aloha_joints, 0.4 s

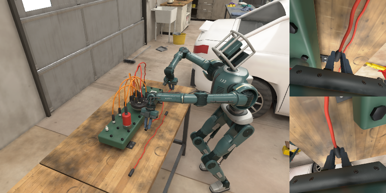R joints 115 51 -117 110 103 -99 1, 385 -287 80, -22 -27 -94, 80 -59 -1, 18. L joints 98 5 -113 32 94 -81 -100, 684 186 79, 21 28 -94, -80 60 -1, 18. Torso joints 339. Base. Camera 853 1259 990, -12 -84 -53, -99 16 -2
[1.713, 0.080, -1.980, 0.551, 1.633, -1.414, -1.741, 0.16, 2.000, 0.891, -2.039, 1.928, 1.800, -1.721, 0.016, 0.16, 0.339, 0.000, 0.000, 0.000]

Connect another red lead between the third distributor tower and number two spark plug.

[1.833, 0.272, -2.007, 0.923, 1.679, -1.307, -1.337, 0.00, 2.060, 0.993, -1.998, 1.971, 1.780, -1.684, 0.080, 0.00, 0.339, 0.000, 0.000, 0.000]
